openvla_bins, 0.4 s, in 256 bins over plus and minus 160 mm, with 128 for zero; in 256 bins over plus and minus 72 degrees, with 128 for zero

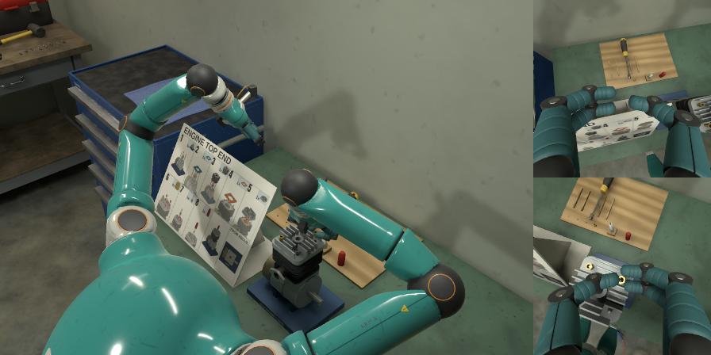R 117 122 1128, 23 44 87, 90 24 -36, 3, tips 0 -12 130, 12 6 130, -12 9 131. L -24 -101 1255, 51 49 70, 45 54 -71, 15, tips 0 17 129, 12 -16 131, -12 -16 130. Base. Camera 1017, 0 -80 -60

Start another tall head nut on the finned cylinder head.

128 133 132 128 128 128 0 128 128 128 128 128 128 128 128 128 128 128 128 128 128 128 31 128 128 128 128 128 128 128 128 128 128 128 128
